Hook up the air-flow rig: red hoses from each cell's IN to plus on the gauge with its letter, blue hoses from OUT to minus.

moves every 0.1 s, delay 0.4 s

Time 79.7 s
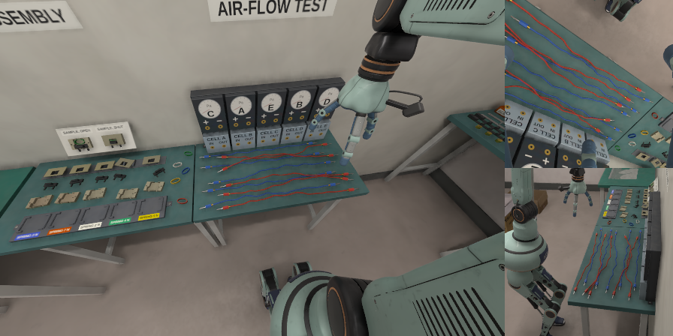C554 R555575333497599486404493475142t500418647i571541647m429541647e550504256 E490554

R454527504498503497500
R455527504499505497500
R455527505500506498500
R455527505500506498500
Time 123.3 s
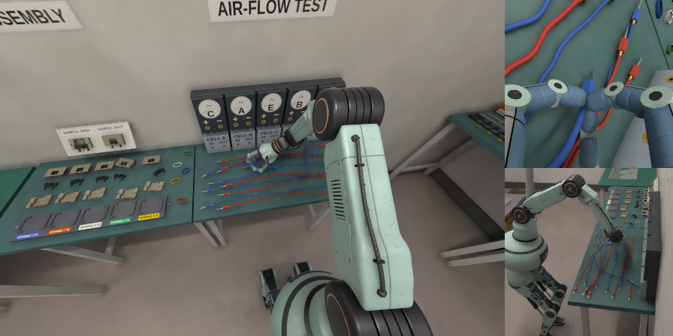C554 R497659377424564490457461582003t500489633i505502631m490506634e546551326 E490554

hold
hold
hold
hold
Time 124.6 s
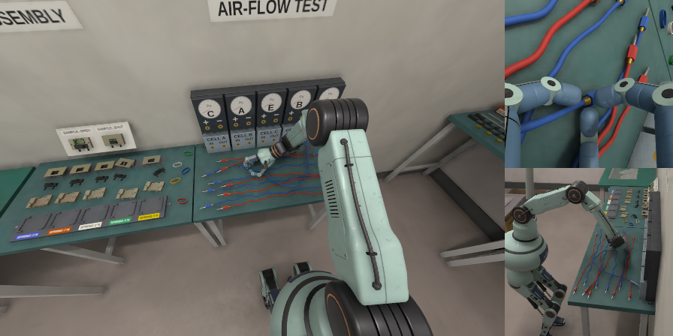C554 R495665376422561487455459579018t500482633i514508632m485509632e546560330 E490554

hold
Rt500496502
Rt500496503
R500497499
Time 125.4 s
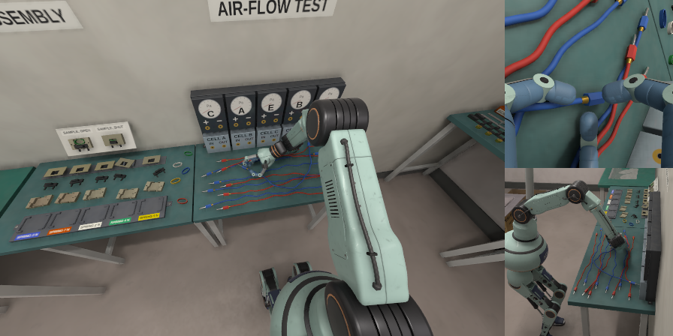C554 R495665376422561487455459579028t500478632i519511633m481511633e546559330 E490554

R500491490503500484500
R500493492502500487500
R500497496
hold
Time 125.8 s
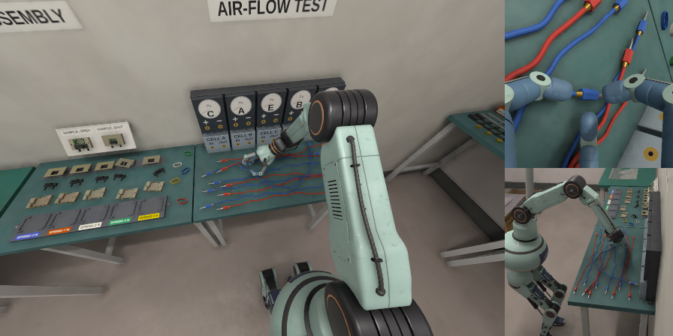C554 R495660374428568488451463579029t500476634i519511633m481511633e545553327 E490554

R500500501500500500500
R500500500
R497500500500500499500
R493500501500500498500
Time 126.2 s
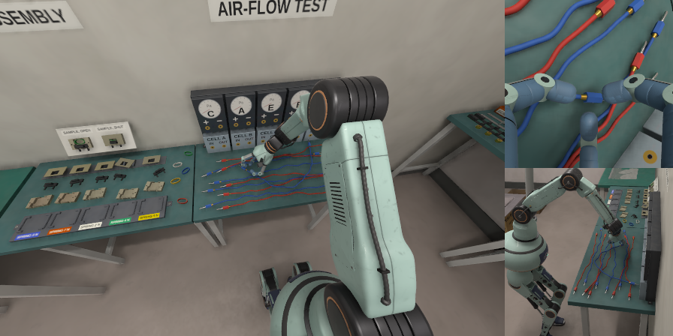C554 R496658372439578490447468578027t500478633i519511633m481511633e541544321 E490554

R492500502501500495500
R495499501500502491500
R497499500500504488500
R497500500501506486500
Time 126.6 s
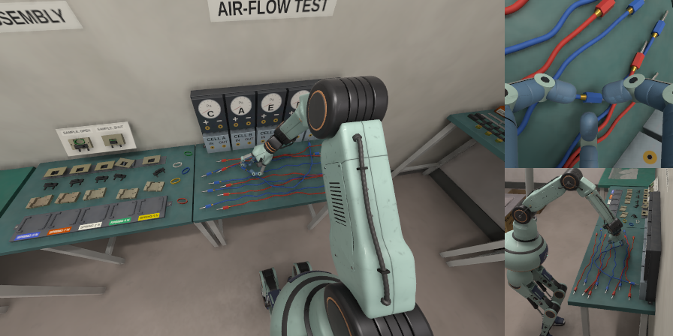C554 R495658372439579490446469578027t500478633i519511633m481511633e541544321 E490554

R497499500503507485500
R497499500504508485500
R497499499505509486500
R497500499507510487500
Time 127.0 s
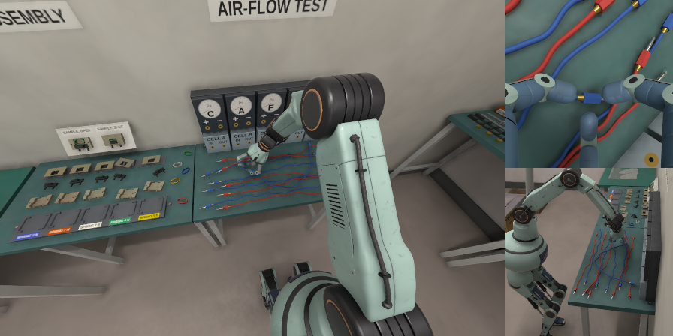C554 R493658372451587492445476580027t500478633i519511633m481511633e537542319 E490554

R497500499508511489500
R497500499509511491500
R498500499510511494500
R499499500510511497500
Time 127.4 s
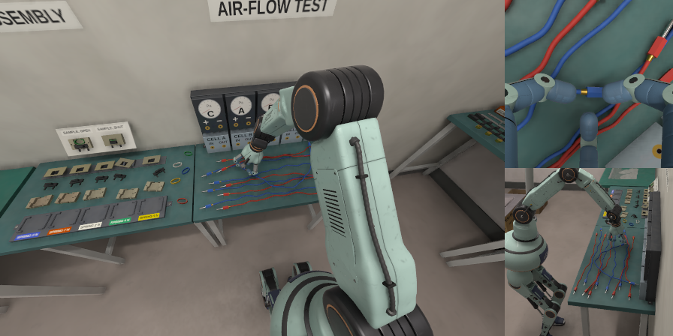C554 R492658372470595503452482586027t500478633i519511633m481511633e532537314 E490554

R499500500510511500500
R498500500509511502500
R498500499508511505500
R499500500507511508500
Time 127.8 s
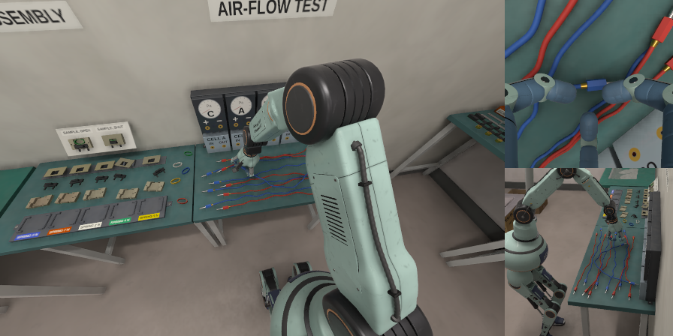C554 R492659373483597520464475590027t500478633i519511633m481511633e527533309 E490554

R499500500505510511500
R499500500503509513500
R500500501502509514500
R500501500500509515500
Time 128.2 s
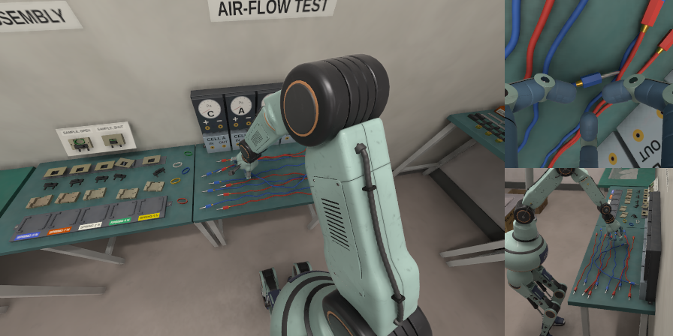C554 R492658373484592535480462590027t500478633i519511633m481511633e526531306 E490554

R499501500498508515500
R499501500496507515500
R499501499495506514500
R499501499495505512500
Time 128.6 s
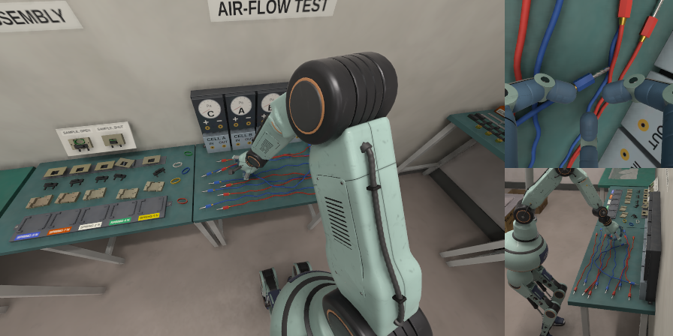C554 R491658374472586543500456590027t500478633i519511633m481511633e528530306 E490554

R499500500496503509500
R500500501496502507500
R500500500497502504500
hold
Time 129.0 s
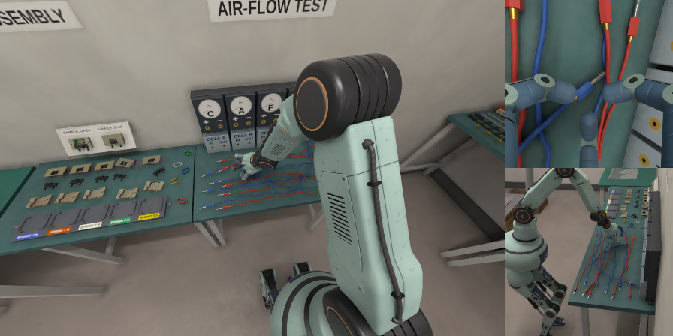C554 R490659374459581542519462591027t500478633i519511633m481511633e531532308 E490554

R499500500
hold
hold
R501504506501499501500t500501499i498499499m502499499
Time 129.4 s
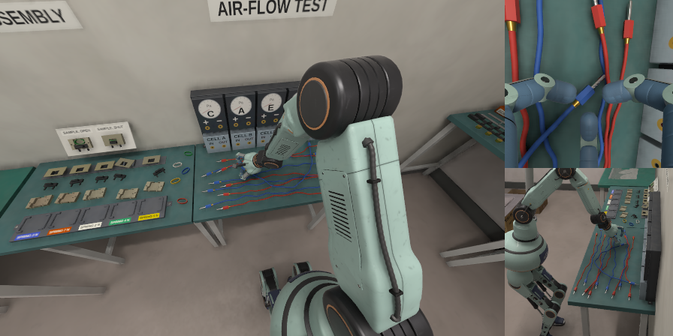C554 R490659374454579540525469592027t500478633i519511633m481511633e532533310 E490554

R502508511t500503498i495497497m505497497
R502512513501498501500t500501499i499499499m502499499
R501514512502497500500t500502499i497498498m503498498
R501515509501498500500t500500501i500500501m500500501
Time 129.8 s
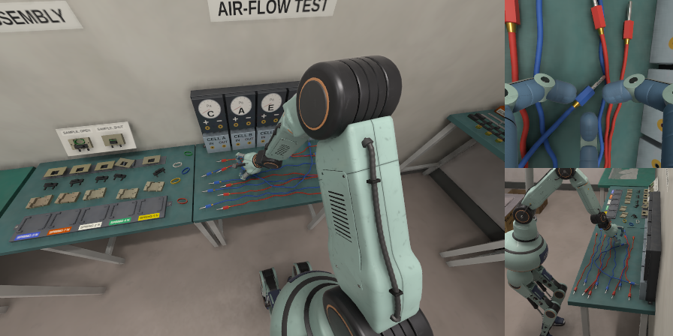C554 R489659374454579540524468592027t500479633i519511633m481511633e532533310 E490554

R501515504499499500500t500502499i497499499m503499499
R501513501t500499501i502501502m498501502
R500510500t500500501i501501502
R500506500
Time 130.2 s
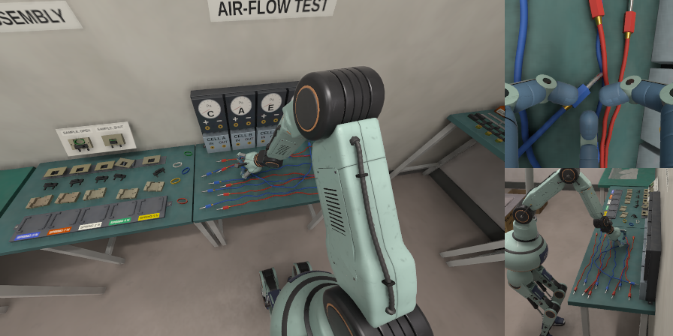C554 R490664379452578540522467592021t500481631i516509631m484509631e533538315 E490554

Rt500504501i497498501m504498501
Rt500504501i496497500
Rt500504501i495497500
Rt500504500i495497499m504496499
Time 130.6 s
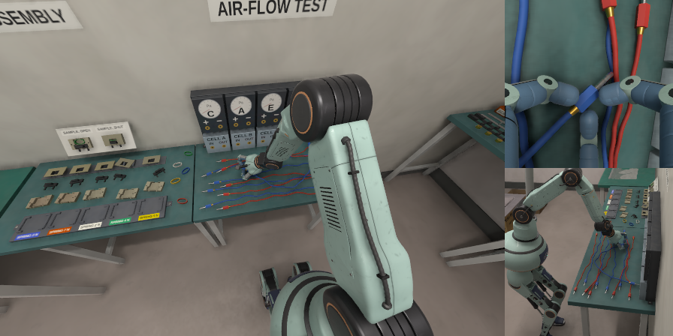C554 R490669380451578538521468592021t500482632i517510632m484510632e532542318 E490554

R500503503t500499500i495497500m500499499
Ri495497500
Rt500500499i500501500m501499499
Rt500503499i498500498m504497498
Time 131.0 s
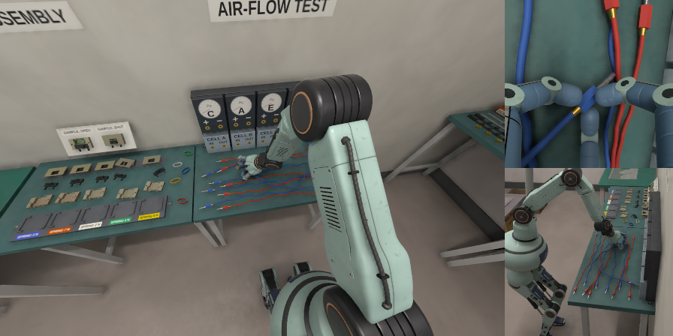C554 R490669380451579538521469593014t500484633i513507633m487508633e532542318 E490554

Rt500505498i496499497m506496497
Rm505496497
R500503502
Ri499499500
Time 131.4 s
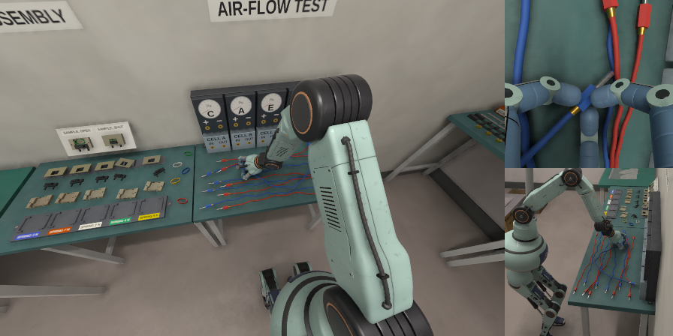C554 R490669380451579538521468592012t500483632i510505632m488508632e532542318 E490554

hold
hold
R500500502
R500496502
R500490502
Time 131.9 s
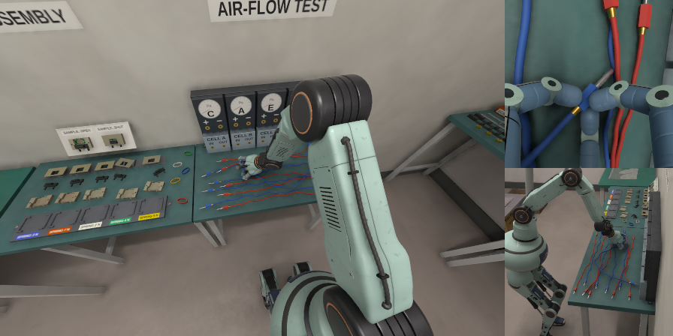C554 R490669380451579538521468592010t500484632i508505630m489508633e532542318 E490554

R500487500500500500500t500503499i501500501m502495497
R500492500
hold
R500500500
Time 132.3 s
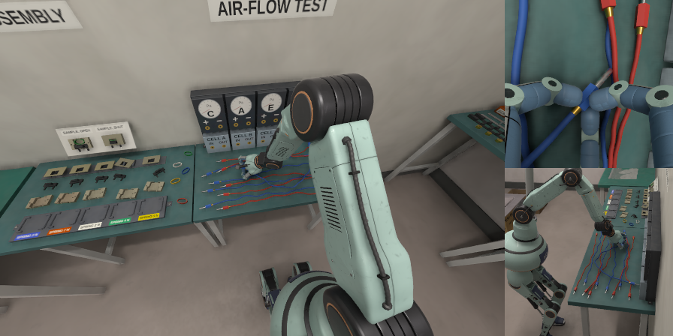C554 R490668380451579538521468592009t500485632i508505631m489508633e532542318 E490554

hold
hold
hold
hold
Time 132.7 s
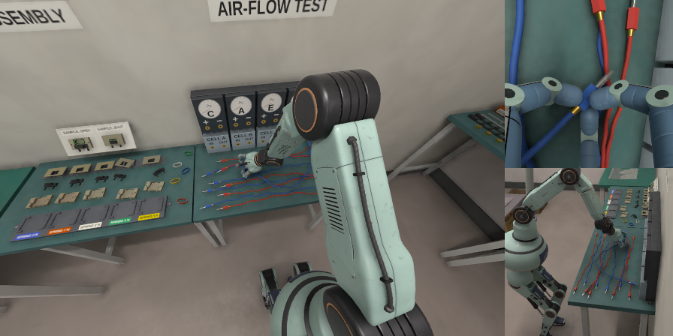C554 R490665380451579538521468592010t500484633i508505631m488507633e533540316 E490554

R500491500501500500500i499499499m505495495
R502481500502501500500t500505497i497498498m507494494
R510474498502505501500
R520473496502509501500t500506497
R530476494501513501500m507493493
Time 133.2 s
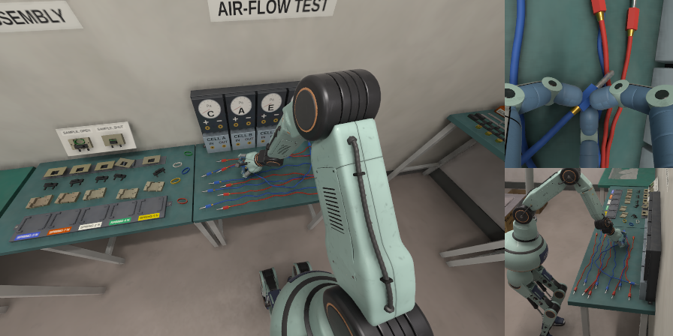C554 R490665380451579538521468592010t500484633i509505631m488507633e533539316 E490554

R537482494500516501500
R541488497500517500500i500500501
R539493501499517500500t500506496m508492492
R537499507499518500500m507492493
